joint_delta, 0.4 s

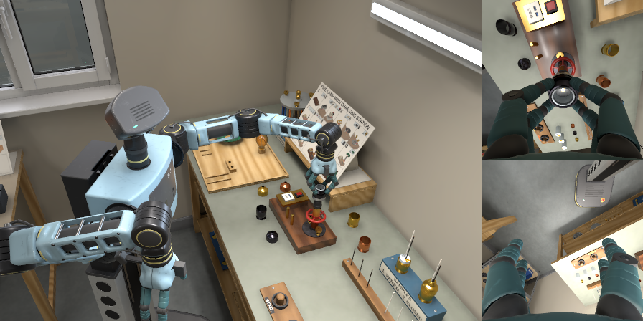R joints 37 134 -9 116 -42 102 103, 271 -390 424, 0 0 -100, 0 100 0, 112, tips 19 -66 131, 19 66 131, -19 66 131, -19 -66 131. L joints 93 36 -81 63 -92 100 42, 588 261 245, 0 -1 -100, 97 26 0, 21, tips 20 17 129, 19 -20 130, -19 -19 130, -19 21 130. Torso joints 765. Base. Camera 531 -869 1175, -16 79 -59, 98 20 0

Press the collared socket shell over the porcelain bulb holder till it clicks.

R501500499500500500500500 L500500498503497500502516t498509502i500493500m500492501r500506501 B500500500
